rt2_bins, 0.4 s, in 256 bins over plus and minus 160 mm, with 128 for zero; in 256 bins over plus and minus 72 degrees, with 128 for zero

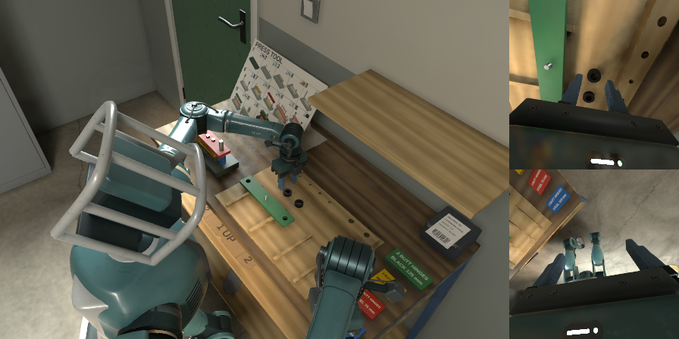R 375 -181 337, 0 0 -100, 0 -100 0, 110. L 434 420 60, -1 1 -100, 89 46 0, 42. Base. Camera 194 -481 1055, 10 70 -71, 99 -14 0

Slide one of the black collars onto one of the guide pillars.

0 128 128 128 128 128 128 0 130 127 119 127 128 128 157 128 128 128
